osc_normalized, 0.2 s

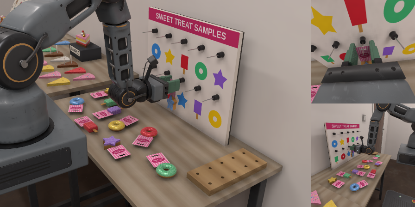R 586 120 148, 100 -1 -1, -1 -100 1, 33. Camera -63 -700 571, 52 73 -43, 82 -57 3

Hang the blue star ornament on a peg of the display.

[0.039, -0.003, -0.001, 0.000, 0.000, 0.000, 0.39]
